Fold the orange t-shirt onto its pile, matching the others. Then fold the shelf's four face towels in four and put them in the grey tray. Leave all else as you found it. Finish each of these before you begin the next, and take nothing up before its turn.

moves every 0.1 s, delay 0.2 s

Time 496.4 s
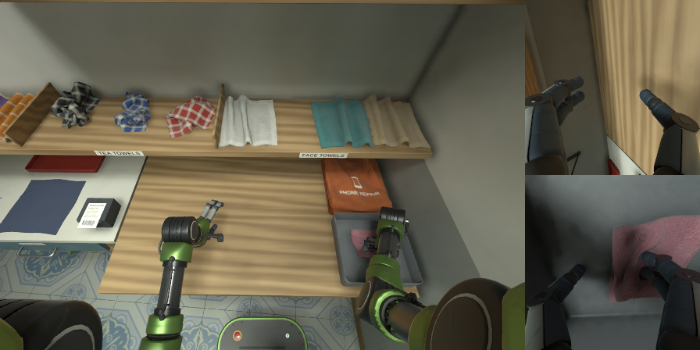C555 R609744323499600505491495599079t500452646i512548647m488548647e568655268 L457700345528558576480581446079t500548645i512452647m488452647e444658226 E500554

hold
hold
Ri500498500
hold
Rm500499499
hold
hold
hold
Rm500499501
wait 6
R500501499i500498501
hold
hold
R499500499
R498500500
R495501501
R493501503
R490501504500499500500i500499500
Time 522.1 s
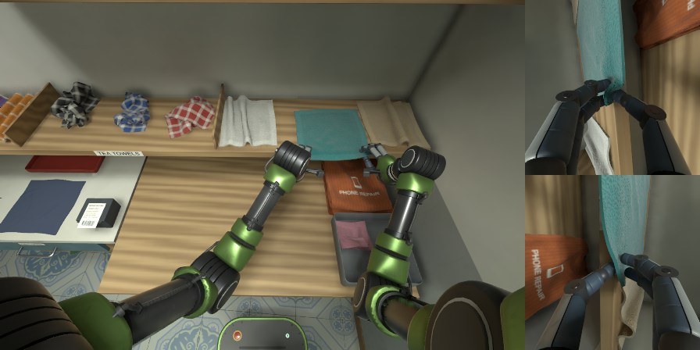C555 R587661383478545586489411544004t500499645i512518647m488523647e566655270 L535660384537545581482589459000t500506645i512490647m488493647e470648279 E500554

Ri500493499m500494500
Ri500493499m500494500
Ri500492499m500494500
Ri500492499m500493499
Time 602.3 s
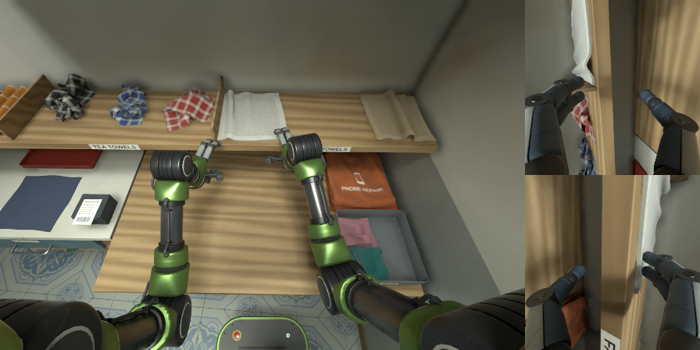C555 R518658394477545586488411543080t500452645i512549646m488549646e548649276 L460651374527545585487589457079t500548646i512453647m488452647e445654260 E500554

R518500496
R518500497i500494500m500494501
R518501497
R516501497m500494500
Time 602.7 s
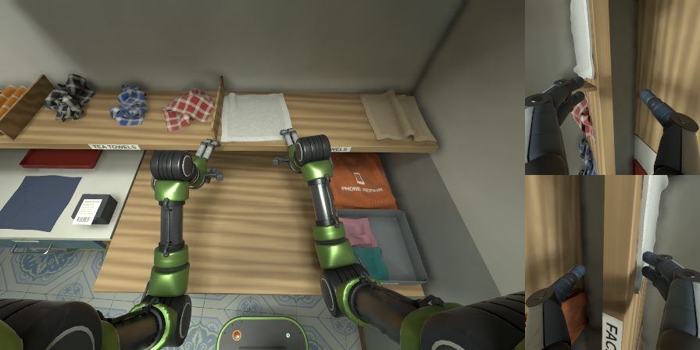C555 R523658393477545586488411543080t500452645i512549646m488549647e549650274 L460651374527545585487589457079t500548646i512453647m488452647e445654261 E500554

R514501497
R512501497m500494500
R509501498
R506501498i500494500m500494500
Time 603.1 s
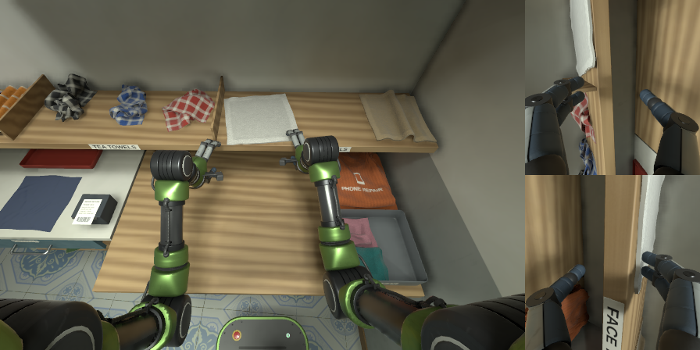C555 R528658393476545586488411543079t500452645i512548646m488548647e551650274 L460651374527545585487589457079t500548646i512453647m488452647e445654261 E500554

hold
hold
hold
Ri500494501 L504499499
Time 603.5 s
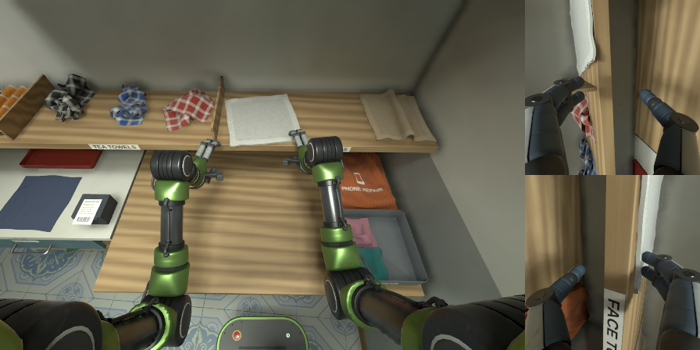C555 R529658393476545586488411543079t500452645i512548646m488548647e551650273 L460651374527545585487589457079t500548646i512453647m488452647e445654261 E500554

L507499500500499500500
L512499501500498500500
Rm500493499 L515500502
L519500504500497500500
L522500506500497500500
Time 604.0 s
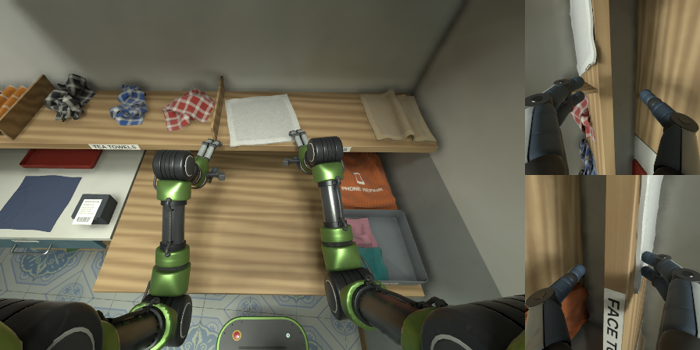C555 R529657393477545586488411543079t500452645i512548647m488548647e551650273 L462651375526545585487589457079t500548646i512453647m488452647e446654261 E500554

Rm500494500 L523500508500496500500
L523500510500496500500
Ri500495500 L522501513500496500500
L521503516500497500500
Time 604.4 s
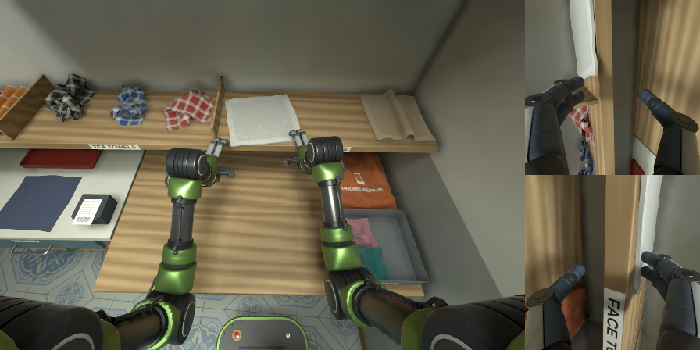C555 R529657393477545586488411543079t500452645i512547647m488547646e551650273 L469651377523546586489589456079t500548646i512453647m488452647e448653263 E500554

L517505518500497500500
L512507518
L508509516
Rm500495501 L505510513
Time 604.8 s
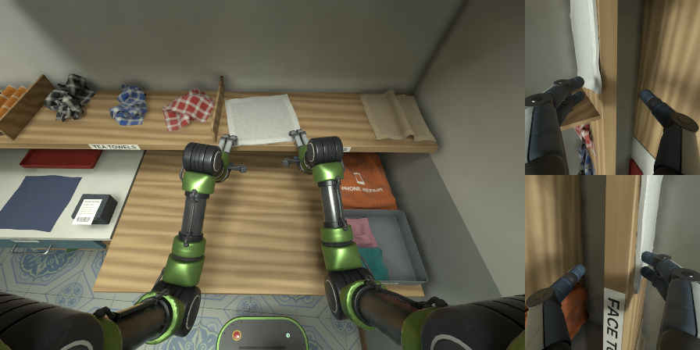C555 R529657393477545586488411543079t500452645i512548647m488547646e551650273 L475652382519546587490589455079t500548646i512453647m488452647e450652268 E500554

L503511509
L501509506
hold
Ri500495499 L500502502
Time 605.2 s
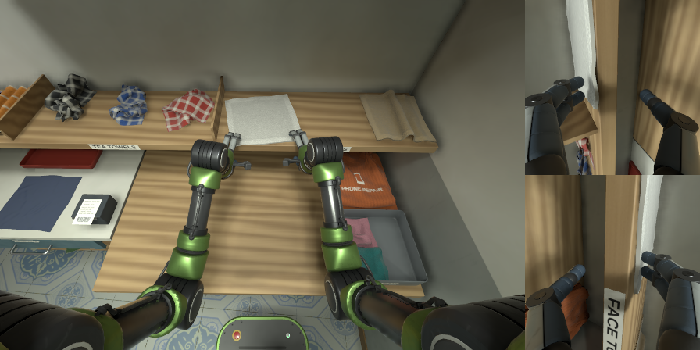C555 R529657392477545586488411543079t500452645i512548647m488548647e551651273 L476656387519546587491589455079t500548646i512453647m488452647e451651270 E500554

hold
hold
Ri500495500
hold
